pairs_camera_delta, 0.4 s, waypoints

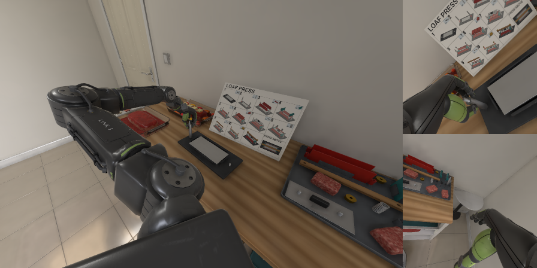R 339 272 -136, 0 80 60, 94 -20 26, 96, tips 15 -12 123, 21 106 124, 4 106 125, -13 107 122, -28 104 102. L -64 -46 726, -2 79 62, -74 40 -54, 9, tips 17 -34 124, 24 -59 125, 6 -57 125, -10 -42 57, -22 -41 52. Base. Head 71 37. Camera 500, 0 -80 -60

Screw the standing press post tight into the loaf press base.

R: position x=+1 y=-1 z=+1 rotation rx=-0.1 ry=+0.0 rz=+0.0 | L: position x=+2 y=+0 z=+3 rotation rx=-1.2 ry=+33.8 rz=+26.3 grip=-9 thumb thumb_x=-2 thumb_y=-18 thumb_z=-7 index index_x=-2 index_y=+7 index_z=-3 middle middle_x=+0 middle_y=+7 middle_z=-3 ring ring_x=+0 ring_y=-1 ring_z=-1 little little_x=+0 little_y=-1 little_z=-1 | base forward=+0 left=+0 turn_left=+0.0
